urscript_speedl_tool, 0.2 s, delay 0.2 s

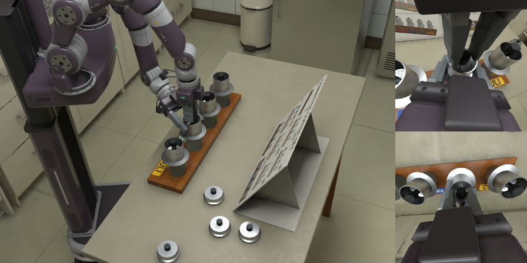R -88 976 1155, 0 100 0, -33 0 -94, 31. L -89 1017 1155, 59 45 -67, -75 0 -66, 59. Base. Camera 1137, -5 67 74, 100 7 0

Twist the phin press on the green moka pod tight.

speedl(in_tool([-0.001, 0.002, 0.000, 0.01, 0.00, -2.10]), a=5) # right
rq_move(172) # right
speedl(in_tool([0.000, 0.000, 0.000, 0.00, 0.00, 0.00]), a=5) # left
rq_move(116) # left
set_base([0.000, 0.000, 0.00])
